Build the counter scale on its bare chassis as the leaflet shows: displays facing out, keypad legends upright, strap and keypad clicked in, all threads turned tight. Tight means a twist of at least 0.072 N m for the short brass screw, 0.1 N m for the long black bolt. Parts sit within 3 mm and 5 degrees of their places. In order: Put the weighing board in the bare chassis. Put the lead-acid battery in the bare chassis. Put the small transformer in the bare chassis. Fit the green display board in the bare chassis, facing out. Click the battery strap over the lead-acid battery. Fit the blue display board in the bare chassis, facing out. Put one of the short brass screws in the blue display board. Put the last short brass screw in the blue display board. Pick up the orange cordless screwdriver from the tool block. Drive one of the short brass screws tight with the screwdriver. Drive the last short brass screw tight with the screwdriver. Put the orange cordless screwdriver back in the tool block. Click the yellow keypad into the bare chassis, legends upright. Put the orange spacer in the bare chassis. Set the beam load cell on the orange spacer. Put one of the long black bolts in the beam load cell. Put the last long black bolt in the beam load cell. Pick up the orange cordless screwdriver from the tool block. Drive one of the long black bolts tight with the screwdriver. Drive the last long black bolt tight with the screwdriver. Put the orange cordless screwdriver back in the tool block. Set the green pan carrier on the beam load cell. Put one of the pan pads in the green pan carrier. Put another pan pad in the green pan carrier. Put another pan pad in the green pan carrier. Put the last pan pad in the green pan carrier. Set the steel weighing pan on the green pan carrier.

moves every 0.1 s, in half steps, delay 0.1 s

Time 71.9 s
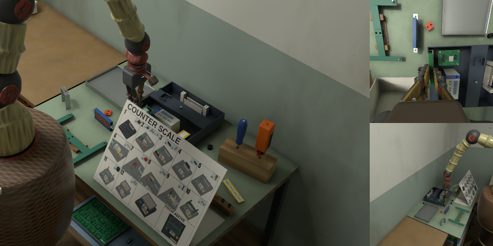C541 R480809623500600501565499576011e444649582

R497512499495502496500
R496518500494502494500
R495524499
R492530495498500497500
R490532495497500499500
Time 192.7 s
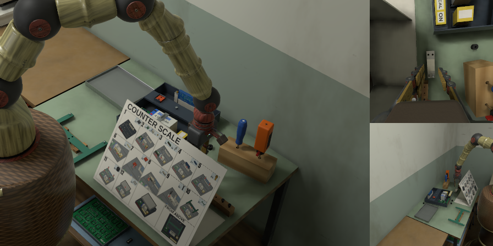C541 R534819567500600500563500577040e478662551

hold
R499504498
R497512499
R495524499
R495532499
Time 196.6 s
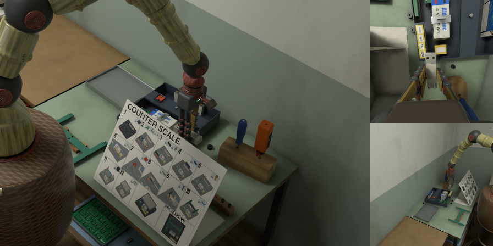C541 R525805596500600500563500578027e468653564

R459474621
R459482621501496502500
R461488620
R460508616
R462526610502498499500
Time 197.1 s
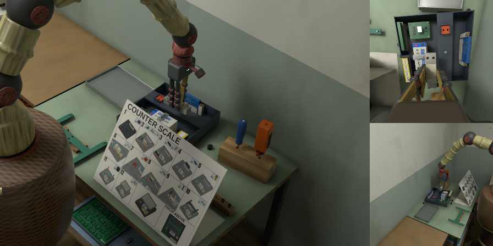C541 R515801627499600499561501579027e460654579

R467540595
R474544577
R483536545
R490522522
R496508505
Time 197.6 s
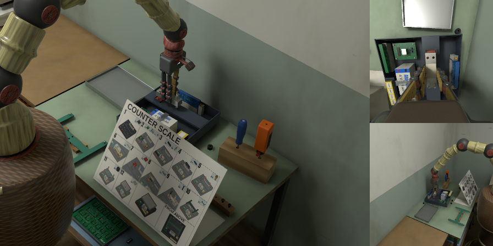C541 R509811648500600499561501580027e458665594

R497500499503500501500
hold
hold
R497498499
R497500499500498500500
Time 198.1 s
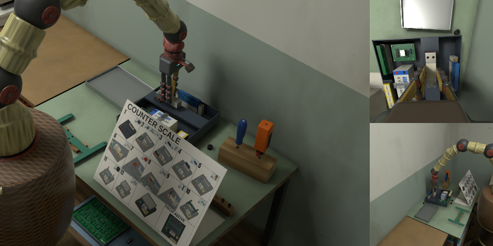C541 R509812648499600500561500580027e459667594

R498502497501498502500
R498504497
R498504497
R497502499
hold
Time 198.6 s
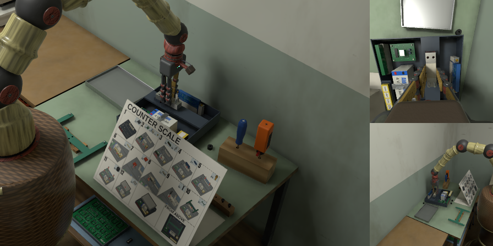C541 R509814648498600501560501580027e460668594

hold
hold
R496498498500500500510
R496498498500500500509
hold
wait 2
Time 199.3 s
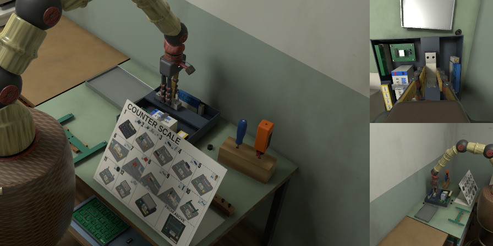C541 R509814648498600501560501580028e460668594

R497496499
R497492499
R499484498
R499474498
R502458492
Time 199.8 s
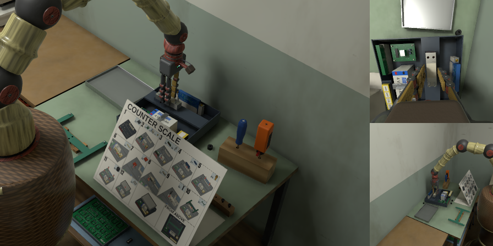C541 R509814648498600500560501580036e459668594

R505446481500500500486
R515446456
R525456429
R538474404
R546484390499500498500
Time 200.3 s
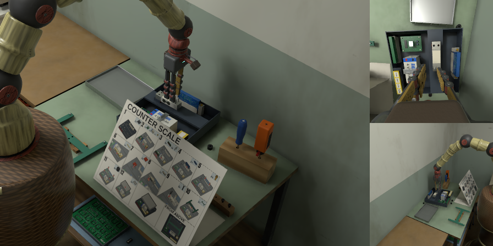C541 R513802637498600501560500580029e459658587

R546496383
R546502383
R546508383497502499500
R546512383
R546514383
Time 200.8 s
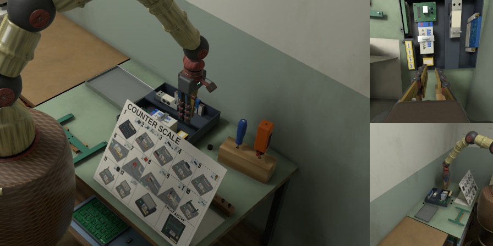C541 R526802607499600501560500580022e466654571

R546514383
R546514383
R546514383498500497500
R547518385
R547522385
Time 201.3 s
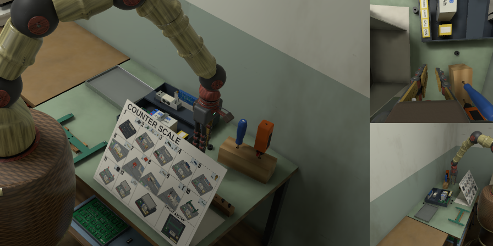C541 R539807576499600501561500580022e475656556

R545530386
R545532389499502498500
R541534398
R536530410
R525522433
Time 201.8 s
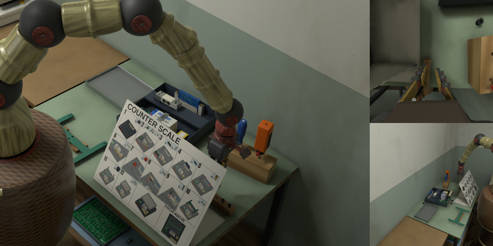C541 R550815550499600501561500579022e484664540

R514512458
R505504481
hold
hold
R498496501499500498500
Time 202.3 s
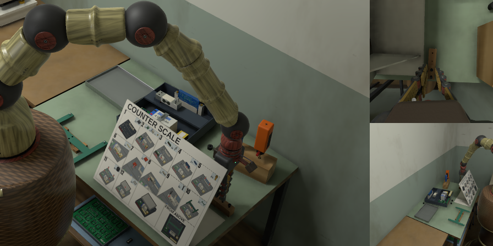C541 R554819540500600500561500579022e487668534

hold
R497496499
hold
R497502499
R497510499
R497520499
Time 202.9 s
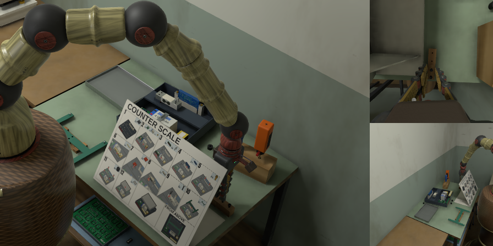C541 R554820540500600500561500579022e487668535

R499526498
R497522499
R497512499
hold
hold
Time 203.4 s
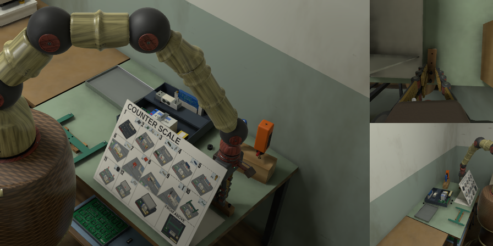C541 R554825540500600500561500579022e489673535

R496496498500500500478
hold
hold
hold
hold
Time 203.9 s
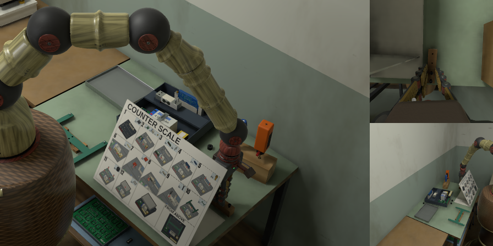C541 R554826540500600500561500579022e489673535

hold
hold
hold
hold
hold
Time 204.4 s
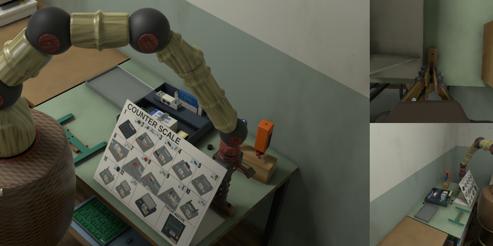C541 R554826540500600500561500579009e489673535

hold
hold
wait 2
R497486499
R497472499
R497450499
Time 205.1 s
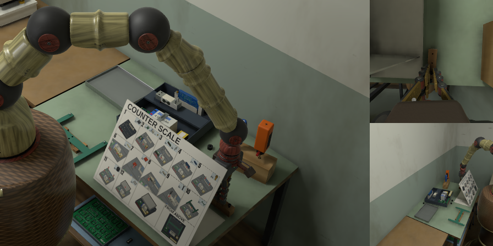C541 R554825540500600500561500579009e489672535

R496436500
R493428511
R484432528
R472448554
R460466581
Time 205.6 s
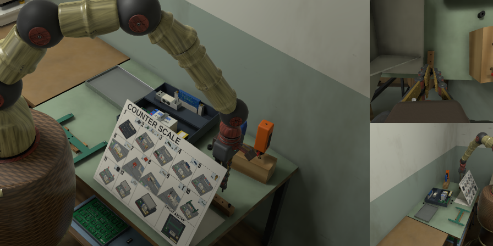C541 R552809544501600500561500579010e483661536

R451480600
R446484608
R445486610
R445488610
R445488610501498502500
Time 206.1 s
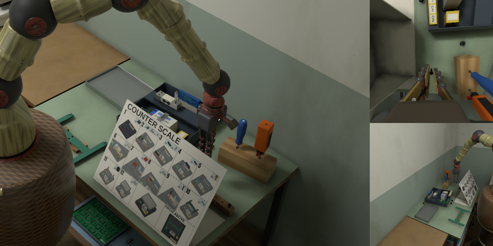C541 R540804572501600499561500579009e475655550

R444490611
R444488611
R444488611
R445486613
R447486612
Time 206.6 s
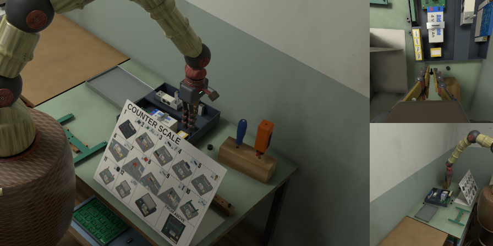C541 R526802601500600498561501580009e467653566

R447486612
R445488610
R444488611
R447488612
R445488610
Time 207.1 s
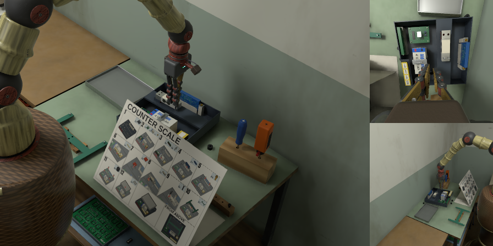C541 R512800631500600498561501580009e458654582

R448490607503498501500
R453498592
R464504571
R478508544
R489510521
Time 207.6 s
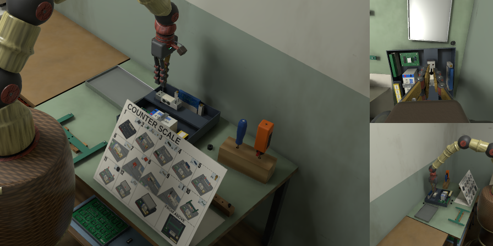C541 R501800655500600499560501580009e452659595

hold
R497500499
hold
hold
R499498498
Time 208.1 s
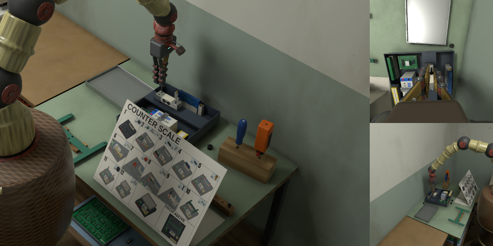C541 R500802657500600500560501580009e451660596

R498502497
R498506497
R498510497
R499508498
R497504499
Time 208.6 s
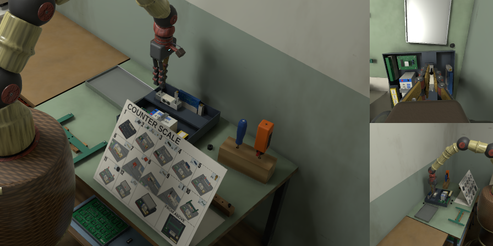C541 R500804657500600499560501580009e452662597

hold
hold
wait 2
R499502498
R499508498
R498516497
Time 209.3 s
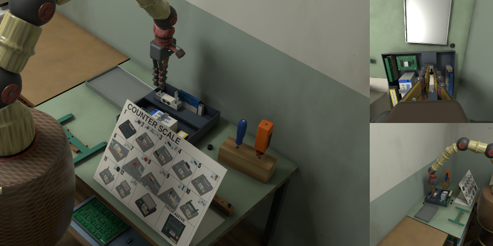C541 R500805657500600500560501580009e452662597

R496520498
R496522498
R497516499
R497510499
R497504499
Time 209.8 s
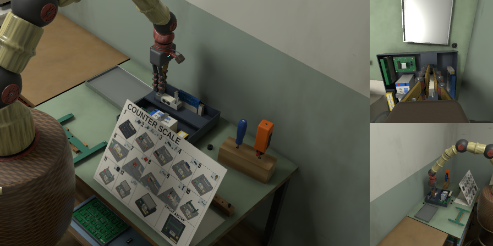C541 R500810657500600499560501580009e453666599

hold
hold
R497500499500500500510
R497500499500500500508
hold
hold
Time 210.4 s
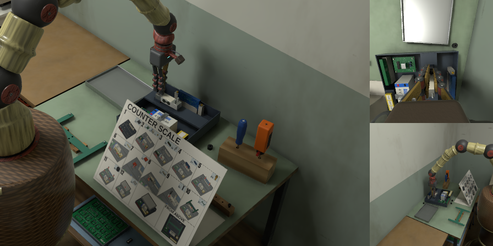C541 R500811657500600499560501580009e453667599

hold
hold
R497494495
R499484494
R506470482500502500504
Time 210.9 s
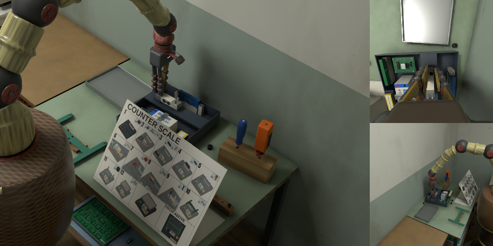C541 R500811657499600499560501580018e453667599

R513462464500506500500
R527462437500510500500
R542470411500514500500
R551480392500516500500
R556484384500516500500
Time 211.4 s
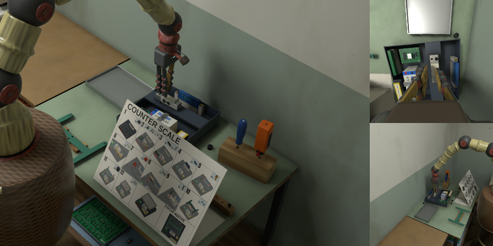C541 R506804645500600500565501576022e455659591

R556490384500516500500
R556496384499518498500
R553502383497518499500
R553504383497516499500
R556506384499516498500
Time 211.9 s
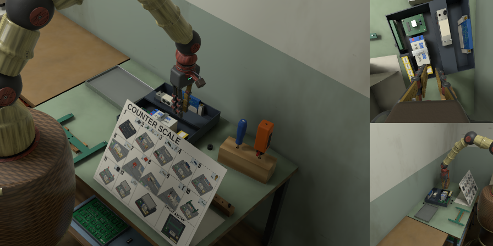C541 R519802617500600501575500566022e464654574

R555508382499518498500
R554508381497518499500
R555506382497516499500
R556508384499516498500
R556508384499518498500
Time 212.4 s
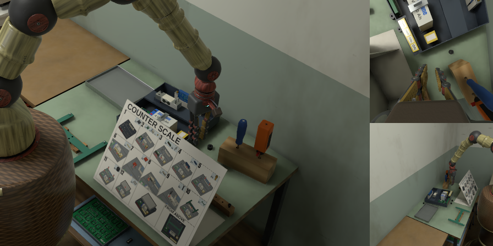C541 R536805584499600500585501552022e473655558

R554512385499518498500
R554516385499518498500
R554522385499516498500
R552526386497516499500
R549530395496516498500
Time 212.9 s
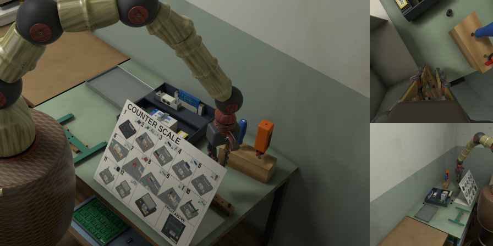C541 R551810554499600501592500538022e482661541

R542532411498514497500
R529528436499510498500
R517522462
R507512484499502498500
R500504496
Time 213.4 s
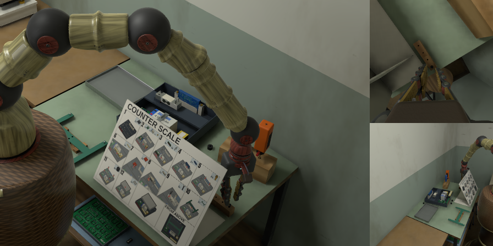C541 R561818533499600500596501528022e490671530

hold
hold
R497502499
R497512499
R498520501
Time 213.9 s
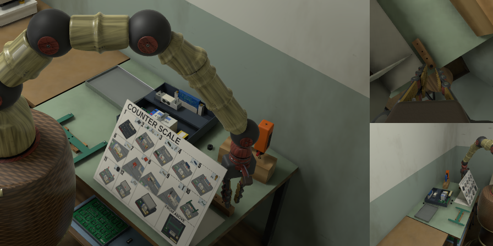C541 R561819533500600500596500528022e490672530

R498524501
R497520499
R495512499
hold
R497498499
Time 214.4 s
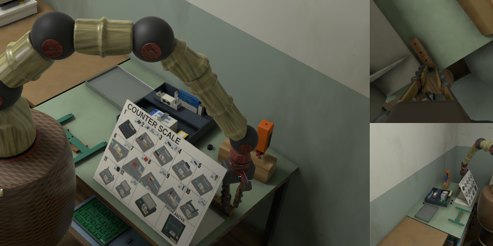C541 R561825533500600500596500528022e492676530

hold
R497496499499500498477
hold
R497496499
hold
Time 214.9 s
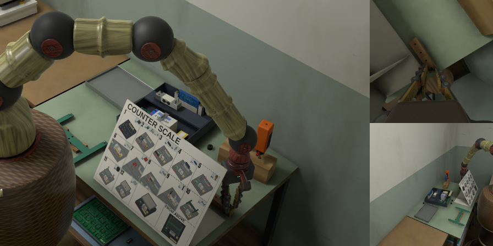C541 R561825533500600500596500528022e492676531

hold
hold
hold
hold
hold
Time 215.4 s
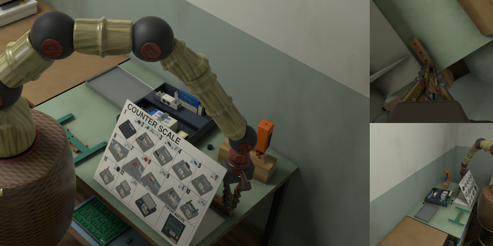C541 R561825533501600499596500528010e492676531

hold
hold
hold
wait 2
R497486499
R497474499
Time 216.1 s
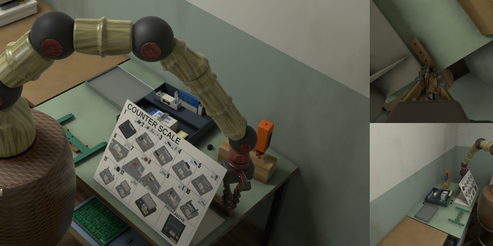C541 R561825533500600499596500528009e492676531

R497452499
R496436500
R492424510
R483422522501502502500
R471426545501506502500
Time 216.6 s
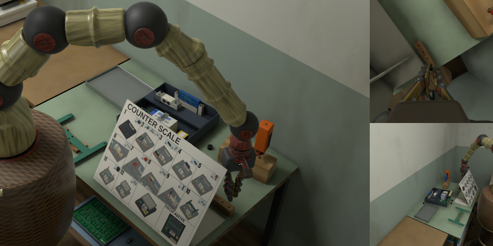C541 R560811534501600500596499528009e487667531

R461432566501510502500
R453440585498514501500
R448444595500514500500
R445450599501514502500
R444458600501516502500
